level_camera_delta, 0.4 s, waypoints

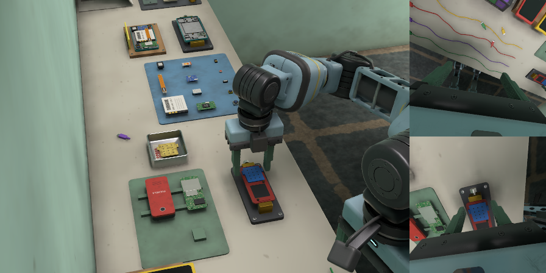R 88 763 851, -1 100 0, 98 1 22, 58. L 199 563 394, 0 100 0, -42 0 91, 110. Camera 805, -1 62 78, 100 2 0

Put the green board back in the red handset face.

R500494499500500500500 L500500499
